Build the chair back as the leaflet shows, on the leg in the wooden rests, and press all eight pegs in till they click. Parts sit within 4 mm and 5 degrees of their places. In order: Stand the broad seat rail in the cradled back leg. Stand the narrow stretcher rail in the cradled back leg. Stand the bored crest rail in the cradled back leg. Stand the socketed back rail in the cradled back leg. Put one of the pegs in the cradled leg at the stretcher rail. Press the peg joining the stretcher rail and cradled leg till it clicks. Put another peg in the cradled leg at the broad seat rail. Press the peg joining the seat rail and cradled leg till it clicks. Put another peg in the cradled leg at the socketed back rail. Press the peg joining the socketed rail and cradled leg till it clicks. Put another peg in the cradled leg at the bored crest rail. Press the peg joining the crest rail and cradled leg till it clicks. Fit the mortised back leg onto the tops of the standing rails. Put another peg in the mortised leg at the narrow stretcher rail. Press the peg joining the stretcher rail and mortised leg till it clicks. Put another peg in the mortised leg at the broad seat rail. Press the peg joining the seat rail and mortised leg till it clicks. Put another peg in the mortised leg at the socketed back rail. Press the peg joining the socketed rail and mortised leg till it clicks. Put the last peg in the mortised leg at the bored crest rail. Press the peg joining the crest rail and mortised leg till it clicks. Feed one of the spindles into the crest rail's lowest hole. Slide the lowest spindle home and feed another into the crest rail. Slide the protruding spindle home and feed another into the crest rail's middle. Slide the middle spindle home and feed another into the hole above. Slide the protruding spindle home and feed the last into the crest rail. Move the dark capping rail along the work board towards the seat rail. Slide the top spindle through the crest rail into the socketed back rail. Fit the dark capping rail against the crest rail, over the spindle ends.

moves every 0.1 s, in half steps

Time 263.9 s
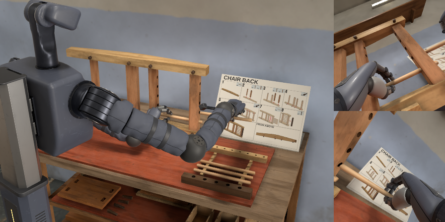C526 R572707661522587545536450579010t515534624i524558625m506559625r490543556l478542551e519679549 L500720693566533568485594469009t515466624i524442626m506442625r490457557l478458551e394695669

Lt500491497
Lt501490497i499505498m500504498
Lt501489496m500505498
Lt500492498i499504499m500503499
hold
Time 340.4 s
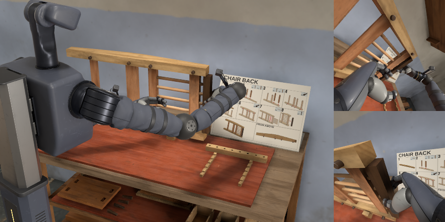C526 R544692674432564534543498590026t515527624i523568625m505567625r490542556l478541551e513675579 L492691659591501458458500409040t515481625i524426626m507426625r490460566l479461559e363716644

R497500502t503539482r500501500
R494500502
R491500504
R491500504
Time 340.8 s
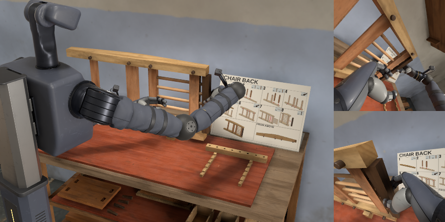C526 R543692674432564534543498590026t514527624i523568625m505567625r490543556l478541551e513675579 L492691659591501458458500409040t515481625i524426626m507426625r490460566l479461559e363717644

R489500505
R489500505
R487500506
R486500507501498502500
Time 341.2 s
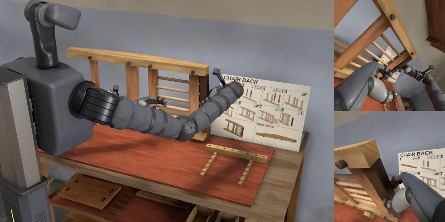C526 R542692675432565534543498590025t514527624i523568625m505567625r490543556l478541551e512676579 L492691659591501458458500409040t515481625i524426626m507426625r490460566l479461559e363716644

R483502507
R484500506
R489500505
hold
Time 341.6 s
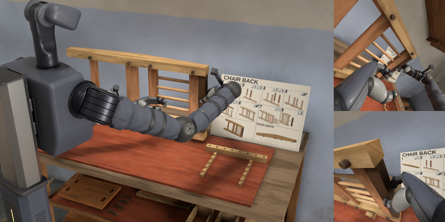C526 R539692676431564534543498590025t514527624i523567625m505567625r490543556l478541551e512677579 L492691659591501458458500409040t515481625i524426626m507426625r490460566l479461559e363717644

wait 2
R497500502
R498500501t503530489i498483495m501484494
Rt501511497i499494498m501494498
Rt500499500i500501500m500501500
Rt500498500i500502500m499502500
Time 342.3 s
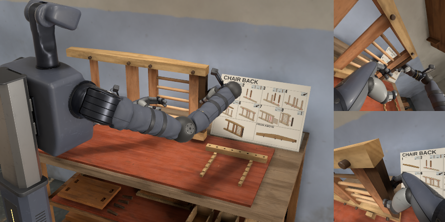C526 R540692676431564534543498590028t514525624i523568625m506568625r490543556l478541551e512677579 L492691659591501458458500409040t515481625i524426626m507426625r490460566l479461559e363717644

Rt500497500i500503500m499503500
Rt500497500i500504500m499504500
Rt500488500i500512500m500511500r500498503l500500503
Rt501490500i500509500m501508500r500497504l500499503
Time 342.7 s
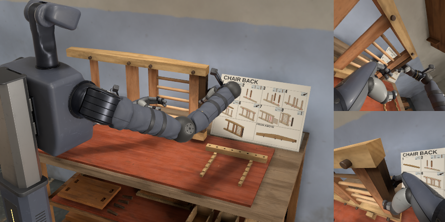C526 R539692676431564534542498591038t514521624i523574625m505574625r490543557l478541551e512677579 L492691659591501458458500409040t515481625i524426626m507426625r490460566l479461559e363717644

Rt501493500i500505500r500498506l501498506
Rm501501500l500499504
R503498498r500500503l500500503
R518494491r500500502l500500502
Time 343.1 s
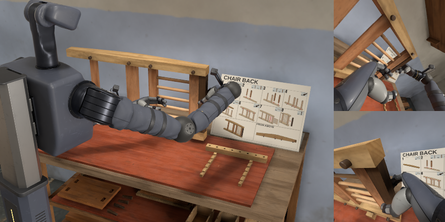C526 R539692676431564534542498591051t515514624i523579625m506579625r490540563l478540557e512677579 L492691659591501458458500409040t515481625i524426626m507426625r490460566l479461559e363717644

R535486484r500500502
R554478473r500500502
R564474462t500501500r500500502l500500501
R542478441
